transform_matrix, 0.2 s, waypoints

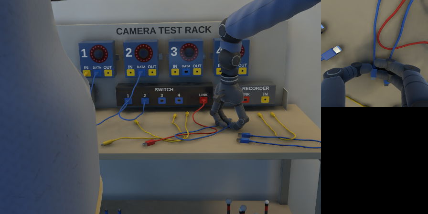R 771 -605 803, 13 -5 -99, 78 62 7, 6, tips 0 -17 158, 15 8 159, -15 15 159. Camera -501 -284 1294, 95 -5 -30, -6 -100 -3
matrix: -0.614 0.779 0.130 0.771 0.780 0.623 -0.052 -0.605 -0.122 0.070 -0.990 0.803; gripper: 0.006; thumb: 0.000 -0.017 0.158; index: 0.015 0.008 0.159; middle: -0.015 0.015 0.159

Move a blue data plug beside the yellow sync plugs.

matrix: -0.615 0.778 0.129 0.771 0.778 0.625 -0.060 -0.604 -0.128 0.064 -0.990 0.833; gripper: 0.000; thumb: 0.000 0.001 0.147; index: 0.015 -0.006 0.151; middle: -0.015 0.000 0.152
